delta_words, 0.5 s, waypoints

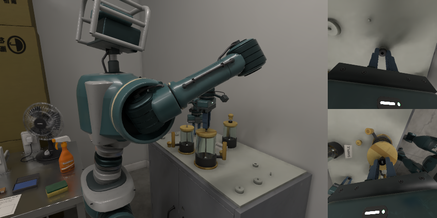R 187 281 837, 0 100 0, -54 0 -84, 19. L 201 449 1190, 1 100 0, 100 -1 3, 19. Base. Camera 487, -1 23 97, 100 2 0

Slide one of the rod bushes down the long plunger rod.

R left 1 down 8 away 1 close 19 L right 0 close 19 B500500500
